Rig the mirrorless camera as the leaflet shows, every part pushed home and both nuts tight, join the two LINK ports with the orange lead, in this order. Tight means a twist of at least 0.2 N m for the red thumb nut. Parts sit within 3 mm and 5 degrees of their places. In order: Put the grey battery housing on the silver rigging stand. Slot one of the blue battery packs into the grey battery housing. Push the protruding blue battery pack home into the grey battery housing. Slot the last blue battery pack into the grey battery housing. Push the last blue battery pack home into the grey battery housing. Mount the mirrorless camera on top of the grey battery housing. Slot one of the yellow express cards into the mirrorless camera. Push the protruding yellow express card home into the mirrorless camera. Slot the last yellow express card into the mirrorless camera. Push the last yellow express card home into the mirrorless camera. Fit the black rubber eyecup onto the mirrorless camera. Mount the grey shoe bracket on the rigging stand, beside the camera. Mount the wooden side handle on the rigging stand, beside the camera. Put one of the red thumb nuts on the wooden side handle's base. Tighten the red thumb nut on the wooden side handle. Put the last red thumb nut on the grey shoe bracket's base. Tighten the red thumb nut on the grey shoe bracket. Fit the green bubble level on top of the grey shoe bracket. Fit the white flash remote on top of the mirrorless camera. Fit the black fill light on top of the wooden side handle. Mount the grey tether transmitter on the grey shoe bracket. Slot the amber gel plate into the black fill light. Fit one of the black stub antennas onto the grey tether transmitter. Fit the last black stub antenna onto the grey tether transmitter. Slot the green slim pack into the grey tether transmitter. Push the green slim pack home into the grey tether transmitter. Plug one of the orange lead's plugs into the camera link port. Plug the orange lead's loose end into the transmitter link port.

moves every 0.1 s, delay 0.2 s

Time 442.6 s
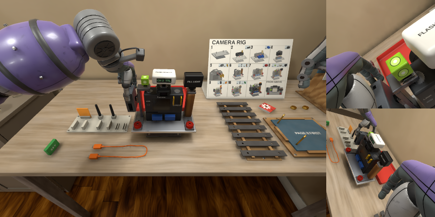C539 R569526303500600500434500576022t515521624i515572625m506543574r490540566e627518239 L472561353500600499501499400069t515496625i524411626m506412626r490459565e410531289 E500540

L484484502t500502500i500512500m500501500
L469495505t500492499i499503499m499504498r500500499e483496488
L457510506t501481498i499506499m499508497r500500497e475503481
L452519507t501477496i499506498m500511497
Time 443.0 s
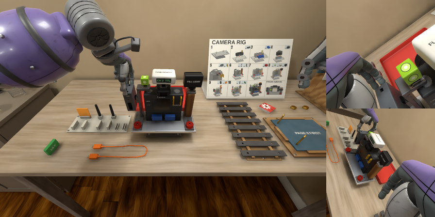C539 R569526303500600500434500576022t515521624i515572625m506543574r490540566e627518239 L467555354500600499501499400053t515490625i524424626m507420626r490460566e407529286 E500540

L453519507t501479496i499511499m500513498r500500497
L471511504t499504501i501500501m500499502r500500502
L489504501t499505503i501502502m500501503
L500500500t499505503i501502501m500501502
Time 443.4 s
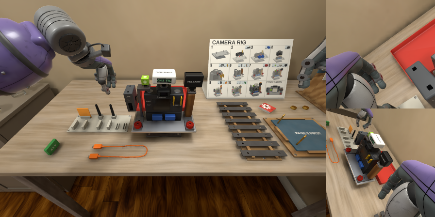C539 R569526303500600500434500576022t515521624i515572625m506543574r490540566e627518239 L449562356500600499501499400019t516467621i523432624m506433623r490459563e398532278 E500540

Li500505500
L496502501t500495500i500506500m500505500
L480508503t500495499i500503499m500502499
L464515506t501485496i499508498m500507498r500500498
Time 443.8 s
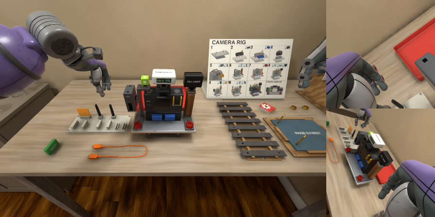C539 R569526303500600500434500576022t515521624i515572625m506543574r490540566e627518239 L448562356500600499501499400024t515473625i524434626m506433625r490459566e398532278 E500540

L454519507t500499500i500501500m500502500r500500501
L453519507501500500500t500495498i499503499m500503499r500500499
L452518507t501488496i499507498m500507498r500500498
L454519507t500504502i500499501m500499501r500500501
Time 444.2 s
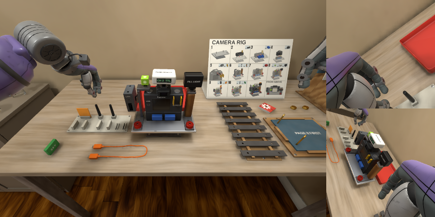C539 R569526303500600500434500576022t515521624i515572625m506543574r490540566e627518239 L433568358500600499501499400011t516464623i523439625m506438624r490460565e392535271 E500540

L461523506t499508503e492502488
L472524504501499500500t499511503e495504492
L485521502e497504495
L495516501e499506497
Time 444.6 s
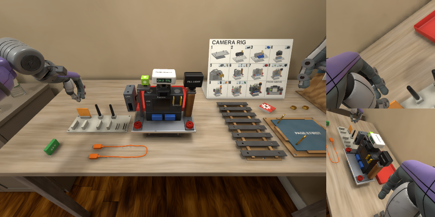C539 R569526303500600500434500576022t515521624i515572625m506543574r490540566e627518239 L416577361500600500501500400013t515466624i523439626m506438625r490460566e389537266 E500540

L500507500500500500500
L501502500
hold
hold
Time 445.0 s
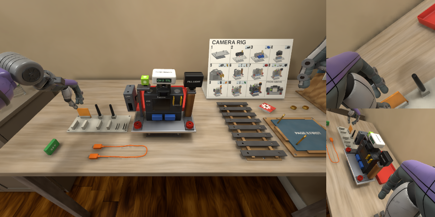C539 R569526303500600500434500576022t515521624i515572625m506543574r490540566e627518239 L413582361500600500501500400016t515469624i523438626m506437625r490460566e389538266 E500540

L500503504
L501507508
L501511509
L500513508
L500514505500499500500
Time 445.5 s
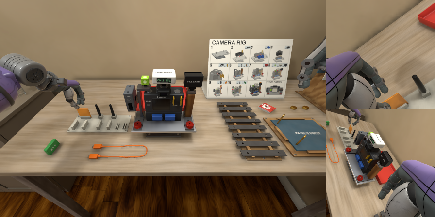C539 R569526303500600500434500576022t515521624i515572625m506543574r490540566e627518239 L413585364500600500501500400016t515469624i523438626m506437625r490460566e390539268 E500540

L500513502
L500511500500500500500
L500507500
L500504500
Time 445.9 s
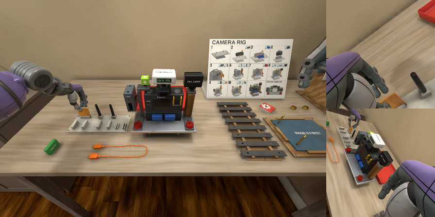C539 R569526303500600500434500576022t515521624i515572625m506543574r490540566e627518239 L413590365500600500502500400016t515469624i523438626m506437625r490460566e391541269 E500540

hold
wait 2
Lt500496500i500506500m500505500
hold
Lt500496500i500507499m500505499
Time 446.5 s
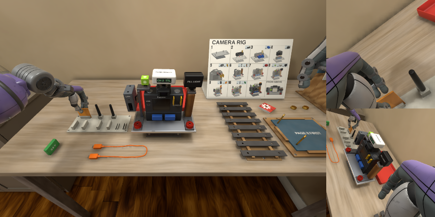C539 R569526303500600500434500576022t515521624i515572625m506543574r490540566e627518239 L413591365500600500502500400016t515469624i523438626m506437625r490460566e392542269 E500540

Lt500496500i500507499m500505499
Lt500496500m500505500
Lt500496500
Lt500501500i500499500m500504500
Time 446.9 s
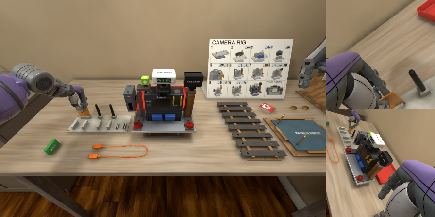C539 R569526303500600500434500576022t515521624i515572625m506543574r490540566e627518239 L413591365500600500502500400003t515464624i524447625m506444625r490460566e392542269 E500540

Lt500494498i499503499m500501499r500500499
Lt502484494i498509497m500506497r500500497
Lt503474489i497513495m499509494
Lt503474488i496514494m499511494r500500497
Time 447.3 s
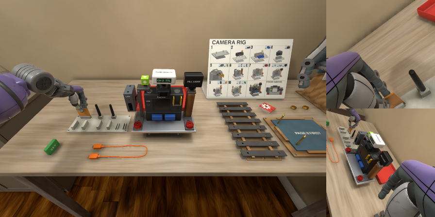C539 R569526303500600500434500576022t515521624i515572625m506543574r490540566e627518239 L413591365500600500502500400000t515463624i524448625m506447625r490459566e392542269 E500540

Lt503474488i496514493m499512493r500500497
Li496515493m499511494r500500497
Lr500500497
Lr500500497
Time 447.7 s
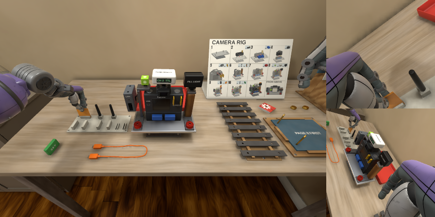C539 R569526303500600500434500576022t515521624i515572625m506543574r490540566e627518239 L413591365500600500502500400000t515461624i523449625m508448624r490459562e392542269 E500540

L500496500
L500489500i502516493r500499497
L504478497
L512469490500500499500
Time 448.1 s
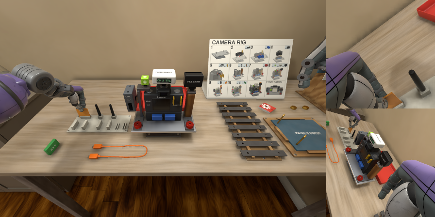C539 R569526303500600500434500576022t515521624i515572625m506543574r490540566e627518239 L413590365500600500502500400000t513460623i517448625m505448624r490459559e391541269 E500540

L520462483500500497500r500499499
L527461476500500496500e491485490
L532462473500500495500
L533462471500501495500
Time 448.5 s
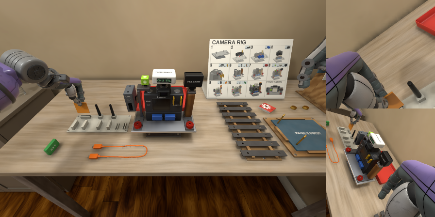C539 R569526303500600500434500576022t515521624i515572625m506543574r490540566e627518239 L419577360503600500502500400000t514460624i519448625m505448624r490458556e389537266 E500540

L534462471500501495500t503475489r500499499
L534462471500500495500
L534461471499500495500
L534460471499501495500
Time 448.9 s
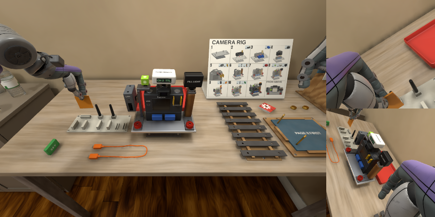C539 R569526303500600500434501576022t515521624i515572625m506543574r490540566e627518239 L433561348509600501501501400000t514460624i519448625m505448624r490457556e387532263 E500540

L534461472500501496500e504486507
L534461471500501495500e505482507
L533462472500500495500
L534462473500500495500
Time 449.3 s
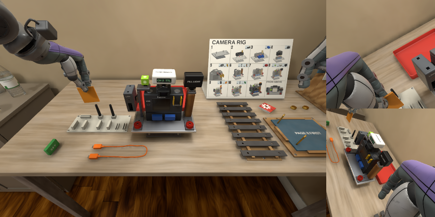C539 R569526303500600500434501576022t515521624i515572625m506543574r490540566e627518239 L448544336515599502501502400000t514460624i519448625m505448624r490457555e388526265 E500540

L537466477499501495500
L542467485499501495500t502475489m501510495
L548473496500501494500
L551482509500500494500
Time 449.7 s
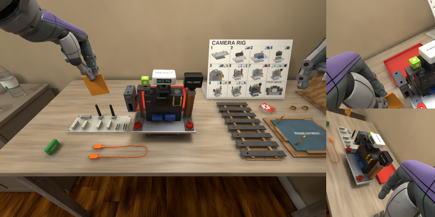C539 R569527303500600500434501576022t515521624i515572625m506543574r490540566e627518239 L463530326522597502500502400000t514460624i519448625m505448624r490457555e394520273 E500540

L552491521500500494500e537490531
L550497528501500494500m498511494e537492527
L548500531501501494500
L547500531501501494500
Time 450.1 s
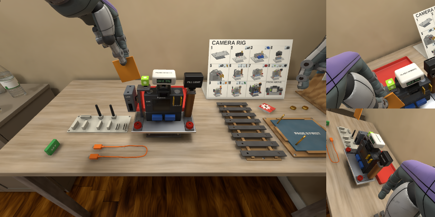C539 R569527303500600500434501576022t515521624i515572625m506543574r490540566e627518239 L484523331530595502500502400000t514461624i519449625m507448625r490457555e409515286 E500540

L549500533501500494500
L548501533501500495500
L547503532501500495500
L544506530502500495500
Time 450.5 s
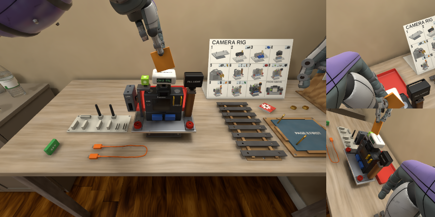C539 R569526303500600500434501576022t515521624i515572625m506543574r490540566e627518239 L504522344537593502500502400000t514461624i519449625m507448624r490457555e426514296 E500540

L532510522502500496500
L516514512e509505503
L503512504e498505500
L498506501m498512493
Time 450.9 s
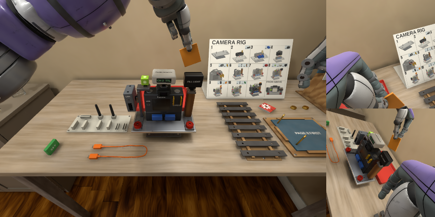C539 R569526303500600500434501576022t515521624i515572625m506543574r490540566e627518239 L520525355542591502499503400000t514461624i519449625m507448624r490457555e438516299 E500540

hold
hold
Lt502474488m496513492
L500500500500499499500
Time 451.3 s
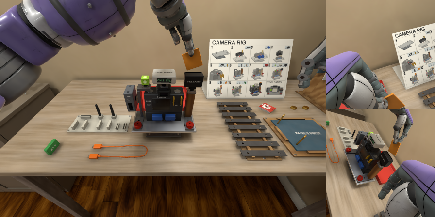C539 R569526303500600500434500576022t515521624i515572625m506543574r490540566e627518239 L520528355543590503500504400000t513461624i519450625m509448624r490457555e437517299 E500540

L499501500500497499500
L499502500500496499500
L499503500500496499500
L500503500501497499500
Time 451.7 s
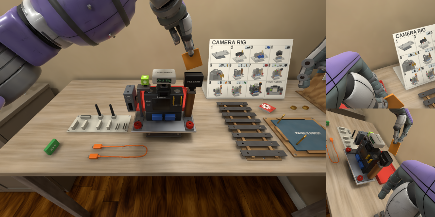C539 R569526303500600500434500576022t515521624i515572625m506543574r490540566e627518239 L520528355543590504502504400000t513461624i519450625m508449624r490457555e437517299 E500540

L500503500
L500503500
L499503500
L500503500
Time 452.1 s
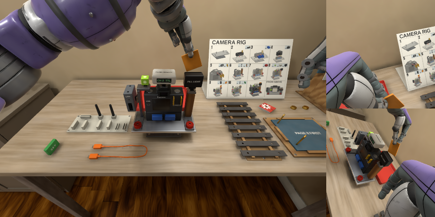C539 R569526303500600500434500576022t515521624i515572625m506543574r490540566e627518239 L520529356544589507506505400000t513461624i519450625m508449624r490457555e436518299 E500540

hold
L500502500499500500500
hold
hold
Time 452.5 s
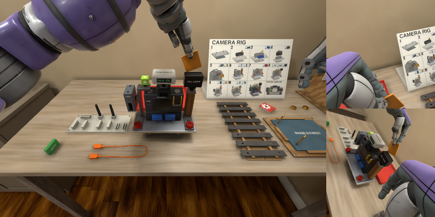C539 R569526303500600500434500576022t515521624i515572625m506543574r490540566e627518240 L520529356544589507506505400000t513461624i519450625m508449624r490457555e436518299 E500540

L500500501t504474488m497512493
L500497501
hold
Li500513494m496513492
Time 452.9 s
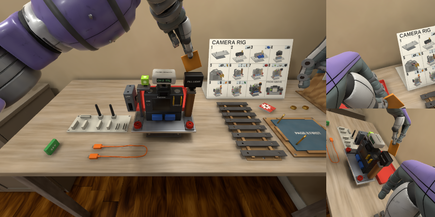C539 R569526303500600500434500576022t515521624i515572625m506543574r490540566e627518239 L520529356544589506506504400000t513461624i519450625m509449624r490457555e437518299 E500540

L500501500
L500503500t504473488i501514494m497513493
L500504500i502516493m498510495
L500503500t504472487m499509495
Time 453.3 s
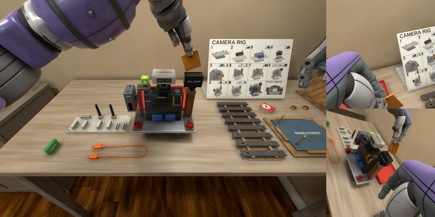C539 R569526303500600500434500576022t515521624i515572625m506543574r490540566e627518239 L520529356544589506506504400000t513462624i517450625m507450623r490457555e437518299 E500540

Li501516492m500508496
Li499512494
Lt503473488i499510495m499511494
hold
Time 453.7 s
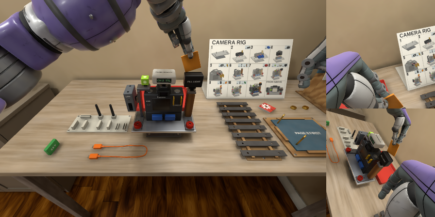C539 R569526303500600500434500576022t515521624i515572625m506543574r490540566e627518240 L520529356544589506506504400000t513461624i522450625m506448624r490457555e436518299 E500540

hold
L500498500i498509496m498514492
L500495500
Lt504475488i497508497m499513493
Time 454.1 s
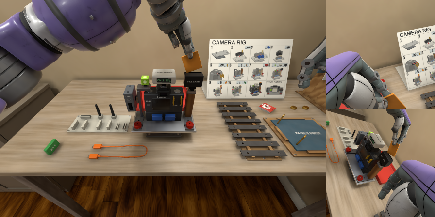C539 R569526303500600500434500576022t515521624i515572625m506543574r490540566e627518239 L520530356544589506506504400000t514460624i524450625m508447625r490457555e436518299 E500540

Lt506474488i497509496m503507496
L500502500
L500503501i497512495m498513492
L500503501t504477489
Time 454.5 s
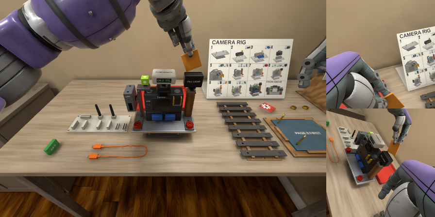C539 R569526303500600500434500576022t515521624i515572625m506543574r490540566e627518239 L520528356544589506506504400000t514459623i524448626m507446625r490457555e437518299 E500540

L500503500
Lt505476489i496511495m500513493
hold
hold
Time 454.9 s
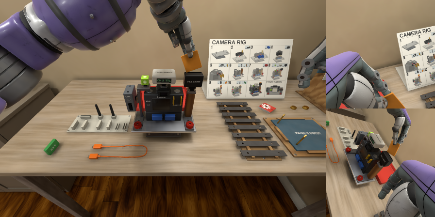C539 R569526303500600500434500576022t515521624i515572625m506543574r490540566e627518239 L520529356545589506506504400000t513459623i525448626m505446625r490457555e437518299 E500540

L500499500m497516491
L500496500
L500496500
L500497500t506476489i496512495m499513493
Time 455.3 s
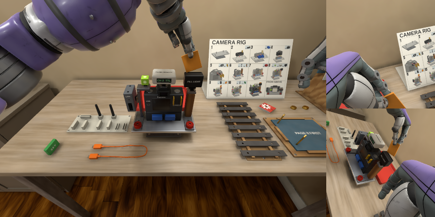C539 R569526303500600500434500576022t515521624i515572625m506543574r490540566e627518239 L520529356544589506506504400000t514459623i525448625m507447625r490457555e437518299 E500540

hold
hold
Lm497515492
hold
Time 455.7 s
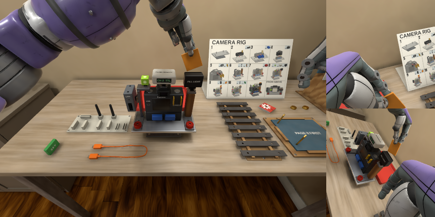C539 R569526303500600500434500576022t515521624i515572625m506543574r490540566e627518239 L520528356544589506506504400000t515460623i525448626m508447625r490457555e437518299 E500540

hold
L500500499501499500500
L500501499503497500500t506476489m499513493
L500501498503496500500
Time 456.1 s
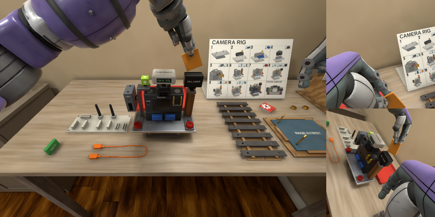C539 R569526303500600500434500576022t515521624i515572625m506543574r490540566e627518239 L520528356544589506506504400000t515460623i525448626m506447625r490457555e437518299 E500540

L500501498503496499500m498514492
L500501498503496499500m496516491
L500502498502496500500m497515491
L500502499t507475489i495513495m501510495
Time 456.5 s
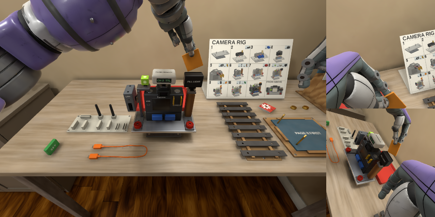C539 R569526303500600500434500576022t515521624i515572625m506543574r490540566e627518239 L520528355545589513511509401000t515460623i525448626m506447625r490457555e436518299 E500540

L500502499
L500503500i495514494m499512494
L500503500
Lt506476489i496516493
